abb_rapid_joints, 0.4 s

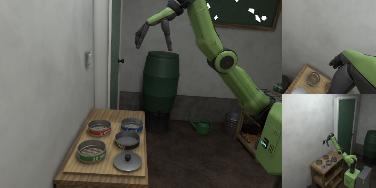R joints 126 -7 24 -113 7, 594 -76 548, 0 0 -100, 100 0 0, 96, tips 15 -12 123, 21 105 124, 4 106 125, -13 106 122. Torso joints 548. Base. Camera 622 657 622, 1 -94 -34, -100 -3 7
MoveAbsJ [126.0,-7.3,23.8,-112.7,7.2], vmax, fine, tool0;
g_MoveTo 96.0;
Set_thumb [15.0,-11.7,123.2];
Set_index [21.1,105.2,124.4];
Set_middle [3.9,105.8,125.3];
Set_ring [-12.5,106.0,121.7];
Set_torso [548.3];
Set_base [0.0,0.0,0.0];

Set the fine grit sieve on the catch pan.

MoveAbsJ [115.7,-3.5,33.2,-112.7,5.9], vmax, fine, tool0;
g_MoveTo 65.6;
Set_thumb [15.1,8.3,124.6];
Set_index [21.0,84.6,125.7];
Set_middle [4.0,84.6,125.3];
Set_ring [-12.5,84.7,121.7];
Set_base [-0.1,0.0,0.0];
